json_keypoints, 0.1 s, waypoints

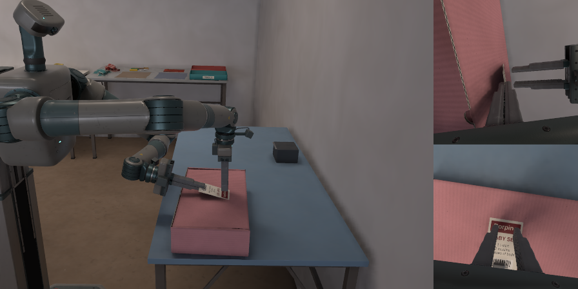R 683 -1 134, 3 0 -100, -6 -100 0, 30. L 597 7 121, 97 -6 -23, 23 -1 97, 0. Base. Camera 620 -1260 752, 2 94 -34, 100 -1 3
{"right": {"points": [679.3, -1.3, 253.8, 683.9, 23.8, 133.9, 681.1, -26.5, 133.9]}, "left": {"points": [480.8, 13.5, 149.5, 599.7, 6.5, 131.3, 594.9, 6.8, 111.4]}, "base": [0.0, 0.0, 0.000]}

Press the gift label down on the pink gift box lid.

{"right": {"points": [677.2, -1.6, 245.0, 680.9, 23.7, 125.1, 678.0, -26.6, 124.9]}, "left": {"points": [479.6, 13.8, 144.4, 599.0, 6.8, 128.9, 593.6, 7.2, 105.4]}, "base": [0.0, -0.3, 0.000]}
